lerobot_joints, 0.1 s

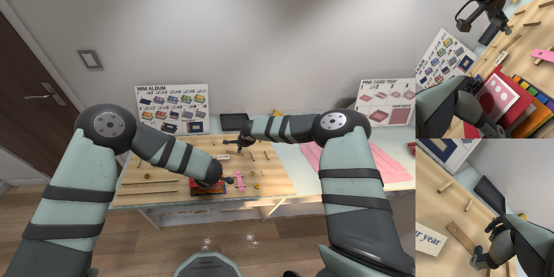R joints 117 19 38 89 44 10 -5, 610 -200 56, -1 0 -100, 96 -29 -1, 20, tips 14 16 90, 14 62 91, 6 37 62, -8 33 55. L joints 123 -7 57 113 63 17 28, 452 -21 74, 3 0 -100, -100 -2 -3, 81, tips 13 18 99, 17 -92 102, 3 -89 106, -11 -91 102. Torso joints 679. Base. Camera 136 -6 615, 70 -4 -71, -6 -100 0
{"right_j1.pos": 117.2, "right_j2.pos": 19.0, "right_j3.pos": 37.6, "right_j4.pos": 88.8, "right_j5.pos": 44.3, "right_j6.pos": 10.1, "right_j7.pos": -4.7, "right_grip.pos": 25, "right_thumb_x.pos": 13.5, "right_thumb_y.pos": 16.3, "right_thumb_z.pos": 90.1, "right_index_x.pos": 13.9, "right_index_y.pos": 62.1, "right_index_z.pos": 91.3, "right_middle_x.pos": 5.5, "right_middle_y.pos": 36.5, "right_middle_z.pos": 62.3, "right_ring_x.pos": -8.0, "right_ring_y.pos": 33.4, "right_ring_z.pos": 55.4, "left_j1.pos": 122.7, "left_j2.pos": -6.7, "left_j3.pos": 57.4, "left_j4.pos": 112.8, "left_j5.pos": 62.7, "left_j6.pos": 17.3, "left_j7.pos": 27.9, "left_grip.pos": 100, "left_thumb_x.pos": 13.0, "left_thumb_y.pos": 17.8, "left_thumb_z.pos": 99.3, "left_index_x.pos": 17.5, "left_index_y.pos": -92.5, "left_index_z.pos": 102.3, "left_middle_x.pos": 3.4, "left_middle_y.pos": -89.1, "left_middle_z.pos": 105.5, "left_ring_x.pos": -10.8, "left_ring_y.pos": -90.6, "left_ring_z.pos": 101.7, "t1.pos": 679.1, "forward.pos": 0.0, "left.pos": 0.0, "turn_left.pos": 0.0}

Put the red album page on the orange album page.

{"right_j1.pos": 117.2, "right_j2.pos": 18.8, "right_j3.pos": 37.6, "right_j4.pos": 88.8, "right_j5.pos": 44.5, "right_j6.pos": 10.0, "right_j7.pos": -4.5, "right_grip.pos": 25, "right_thumb_x.pos": 13.5, "right_thumb_y.pos": 16.3, "right_thumb_z.pos": 90.1, "right_index_x.pos": 14.0, "right_index_y.pos": 62.2, "right_index_z.pos": 91.3, "right_middle_x.pos": 5.5, "right_middle_y.pos": 36.5, "right_middle_z.pos": 62.5, "right_ring_x.pos": -7.9, "right_ring_y.pos": 33.4, "right_ring_z.pos": 55.5, "left_j1.pos": 123.0, "left_j2.pos": -7.2, "left_j3.pos": 57.8, "left_j4.pos": 113.4, "left_j5.pos": 63.2, "left_j6.pos": 17.0, "left_j7.pos": 29.0, "left_grip.pos": 100, "left_thumb_x.pos": 11.4, "left_thumb_y.pos": 14.1, "left_thumb_z.pos": 100.5, "left_index_x.pos": 17.4, "left_index_y.pos": -88.2, "left_index_z.pos": 103.8, "left_middle_x.pos": 3.6, "left_middle_y.pos": -85.7, "left_middle_z.pos": 106.0, "left_ring_x.pos": -10.5, "left_ring_y.pos": -87.5, "left_ring_z.pos": 102.5, "t1.pos": 679.1, "forward.pos": -0.1, "left.pos": 0.1, "turn_left.pos": 0.0}
